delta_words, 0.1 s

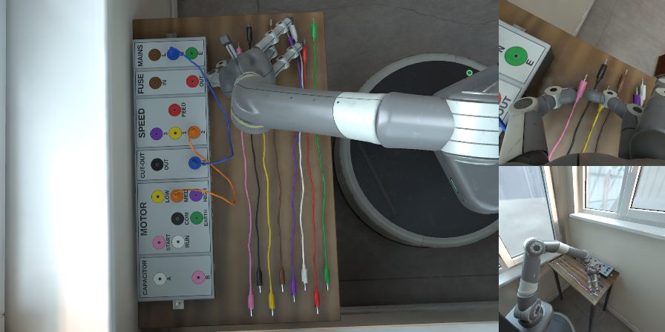R -37 1359 399, -12 82 56, 91 -14 40, 16, tips 0 -21 158, 30 125 157, 0 19 160, -30 125 157. Base. Camera 1373, -1 99 12, 100 1 0

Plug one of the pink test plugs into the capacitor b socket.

R down 6 tipaway 0 close 1t500500500i500500500m500500500r500500500
